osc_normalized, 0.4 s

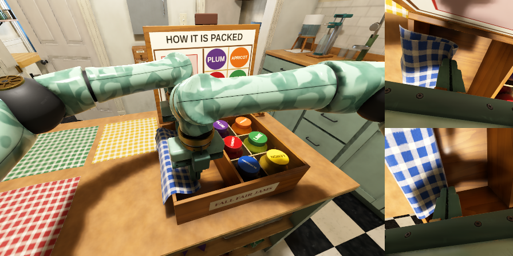R 420 -7 112, 1 0 -100, 27 -96 0, 2. L 585 40 109, 0 1 -100, 27 -96 -1, 2. Base. Head 0 38. Camera 201 0 435, 79 0 -62, 0 -100 0

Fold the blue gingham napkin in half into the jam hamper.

[0.034, -0.114, -0.214, 0.000, 0.000, 0.000, 1.00, 0.035, -0.108, -0.209, 0.000, 0.000, 0.000, 1.00, 0.000, 0.000, 0.000, 0.000, 0.000]
